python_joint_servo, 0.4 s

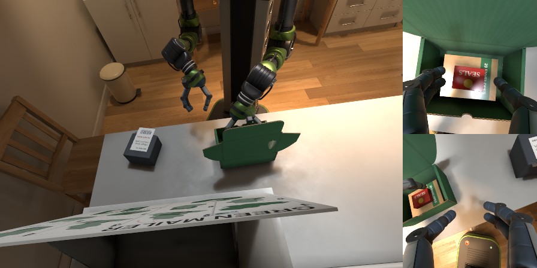R joints -17 -5 124 44 -80 94, 490 -10 143, 51 22 -83, 18 -97 -15, 50, tips 0 -34 145, 12 33 146, -12 33 146. L joints -1 -4 119 23 -76 115, 533 206 96, 34 22 -91, 52 -86 -2, 88, tips 0 53 145, 12 -52 147, -12 -52 147. Torso joints 666. Base. Camera 972 310 806, -46 -32 -83, -40 91 -12
right.servo_j([-0.292, -0.096, 2.158, 0.763, -1.393, 1.640])
right.gripper.move(0.050)
right.move_thumb(0.000, -0.034, 0.145)
right.move_index(0.012, 0.033, 0.146)
right.move_middle(-0.012, 0.033, 0.146)
left.servo_j([-0.013, -0.067, 2.073, 0.393, -1.325, 2.010])
left.gripper.move(0.088)
left.move_thumb(0.000, 0.053, 0.145)
left.move_index(0.012, -0.052, 0.147)
left.move_middle(-0.012, -0.052, 0.147)
torso.move(0.666)
base.move(0.000, 0.000, 0.000)

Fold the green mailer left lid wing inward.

left.servo_j([0.047, -0.077, 2.182, 0.477, -1.395, 1.967])
left.gripper.move(0.090)
left.move_thumb(0.000, 0.054, 0.145)
left.move_index(0.012, -0.052, 0.146)
